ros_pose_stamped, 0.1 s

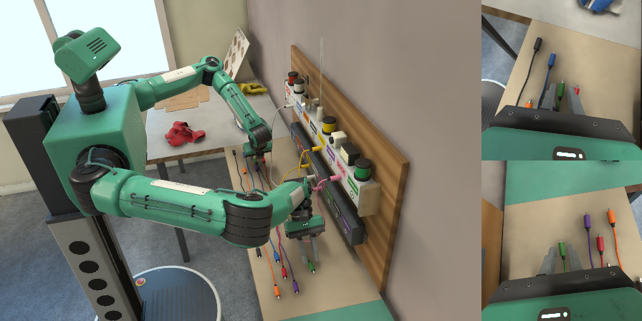R 605 -305 35, 3 -58 -82, -100 -5 1, 24. L 545 280 37, -5 57 -82, 100 8 0, 24. Base. Camera 375 -1021 913, 7 83 -56, 98 -15 -10
right_pose: {position: {x: 0.6048, y: -0.3046, z: 0.0354}, orientation: {x: 0.692, y: -0.655, z: 0.217, w: 0.210}}
right_gripper: {position: 0.0243}
left_pose: {position: {x: 0.5453, y: 0.2803, z: 0.0373}, orientation: {x: -0.645, y: -0.702, z: -0.206, w: 0.221}}
left_gripper: {position: 0.0244}
base: {forward: 0.0000, left: 0.0000, turn_left: 0.000}

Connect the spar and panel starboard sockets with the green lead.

right_pose: {position: {x: 0.6042, y: -0.3058, z: 0.0305}, orientation: {x: 0.692, y: -0.657, z: 0.219, w: 0.205}}
left_pose: {position: {x: 0.5457, y: 0.2810, z: 0.0314}, orientation: {x: -0.649, y: -0.698, z: -0.207, w: 0.220}}
base: {forward: -0.0001, left: 0.0000, turn_left: 0.000}
